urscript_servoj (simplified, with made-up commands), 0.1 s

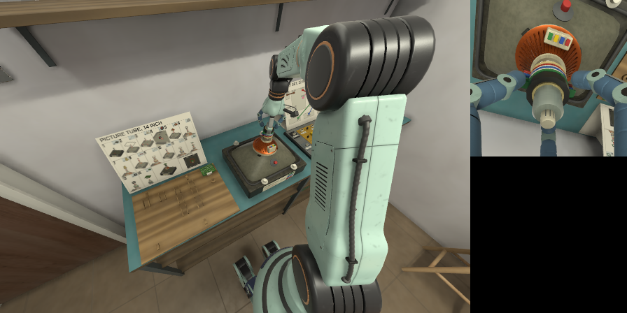R joints 25 19 89 5 63 -108, 456 -213 276, 0 0 -100, 17 99 0, 56, tips 0 -36 147, 31 18 146, -31 18 146. Torso joints 236. Base. Camera 42 175 739, 56 -29 -77, -46 -89 0
servoj([0.4437, 0.3374, 1.5575, 0.0858, 1.0961, -1.8783])
rq_move(155)
set_thumb([0.000, -0.036, 0.147])
set_index([0.031, 0.018, 0.146])
set_middle([-0.031, 0.018, 0.146])
set_torso([0.236])
set_base([0.000, 0.000, 0.0000])

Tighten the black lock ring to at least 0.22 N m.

rq_move(196)
set_thumb([0.000, -0.024, 0.147])
set_index([0.021, 0.012, 0.146])
set_middle([-0.021, 0.012, 0.146])
